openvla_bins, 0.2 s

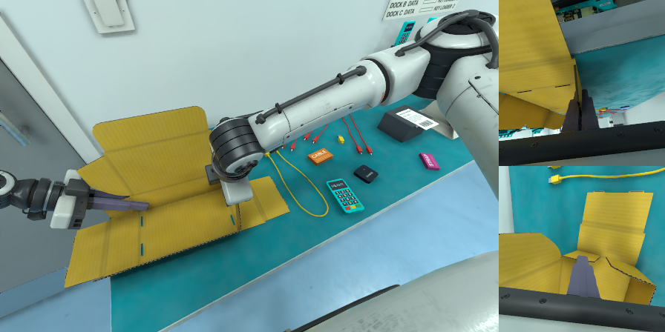R -60 50 524, -16 30 94, 30 92 -24, 0. L -282 101 541, 74 22 64, -35 -68 64, 2. Base. Head -20 46. Camera 488, 0 -69 -72

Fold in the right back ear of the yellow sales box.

128 128 128 128 128 128 1 128 128 129 128 128 128 0 128 128 128 128 128
